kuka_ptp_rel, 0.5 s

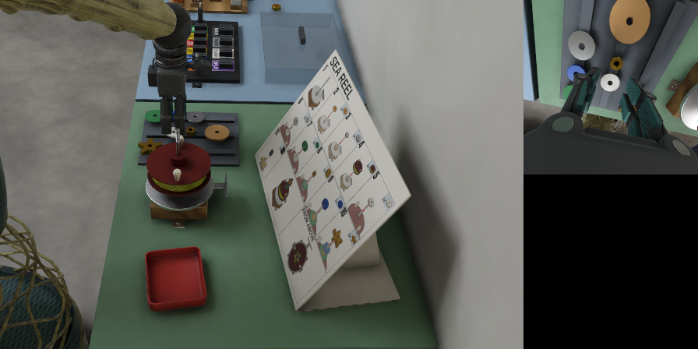R joints 145 -7 58 103 -32 -56 57, 513 264 57, 0 0 -100, 29 -96 0, 46. Torso joints 416. Camera 926 -758 881, -15 73 -67, 97 25 6

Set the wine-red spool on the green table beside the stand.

PTP_REL {A1 3.56, A2 5.43, A3 3.39, A4 -4.51, A5 2.58, A6 -11.01, A7 -3.32}
SET_torso({t1 -1.2})
